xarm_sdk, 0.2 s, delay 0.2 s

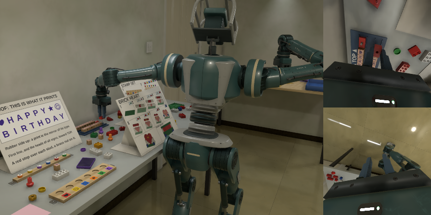R 339 -300 345, 1 1 -100, -88 -48 -1, 31. L 47 676 69, -1 -1 -100, -5 -100 1, 19. Base. Camera -1436 -425 633, 87 41 -27, 43 -90 2
right.set_servo_cartesian([339.2, -300.2, 344.8, -179.3, 0.2, -61.2])
right.set_gripper_position(239)
left.set_servo_cartesian([47.1, 675.8, 68.7, 179.7, 0.6, -2.9])
left.set_gripper_position(151)
base.move(0.0, 0.0, 0.0)

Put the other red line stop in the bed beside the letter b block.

right.set_servo_cartesian([338.9, -300.6, 344.6, -179.3, 0.2, -61.2])
left.set_servo_cartesian([48.1, 676.7, 66.3, 179.9, 0.5, -3.0])
left.set_gripper_position(81)
